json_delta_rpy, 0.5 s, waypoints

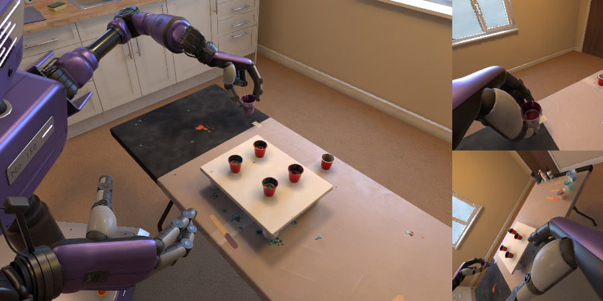R 648 -252 1059, -2 97 -26, 91 -10 -41, 168, tips 26 -19 216, 37 182 218, 7 183 219, -22 184 213, -49 181 180. L 846 495 861, 32 -31 -90, -80 -60 -8, 49, tips 26 -44 217, 41 -121 219, 10 -118 219, -17 -75 98, -39 -73 89. Camera 869 -696 1617, -7 75 -66, 100 9 -1

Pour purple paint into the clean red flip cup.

{"right": {"position": {"x": 0.3, "y": -0.1, "z": -0.2}, "rotation": {"roll": -0.1, "pitch": -0.1, "yaw": -0.2}}, "left": {"position": {"x": -106.0, "y": 65.2, "z": -7.4}, "rotation": {"roll": -2.9, "pitch": 1.9, "yaw": 9.2}, "grip": 0.20, "thumb": {"thumb_x": 0.0, "thumb_y": -7.2, "thumb_z": -1.6}, "index": {"index_x": 0.0, "index_y": 3.9, "index_z": -0.6}, "middle": {"middle_x": 0.4, "middle_y": 2.3, "middle_z": -1.2}, "ring": {"ring_x": -0.3, "ring_y": -0.4, "ring_z": -0.2}, "little": {"little_x": 0.9, "little_y": 0.5, "little_z": 0.7}}}
